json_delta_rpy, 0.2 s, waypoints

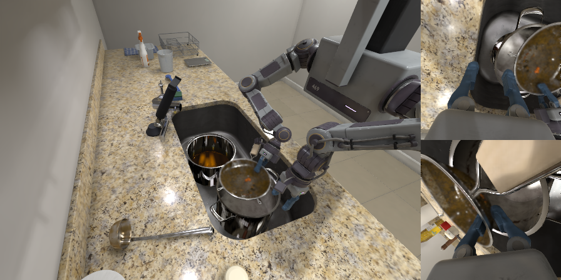R 322 -8 255, 58 20 -79, -74 -26 -62, 1. L 376 190 356, 26 -1 -97, -1 -100 0, 40. Base. Camera 714 434 901, -27 -70 -66, -94 35 1

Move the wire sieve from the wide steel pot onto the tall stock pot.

{"right": {"position": {"x": -2.6, "y": 15.9, "z": -20.0}, "rotation": {"roll": 0.0, "pitch": 0.0, "yaw": -1.1}, "grip": 0.00}, "left": {"position": {"x": 0.1, "y": 0.0, "z": 0.1}, "rotation": {"roll": 0.4, "pitch": 0.1, "yaw": -0.8}}, "base": {"forward": 0.2, "left": -0.4, "turn_left": 0.0}}
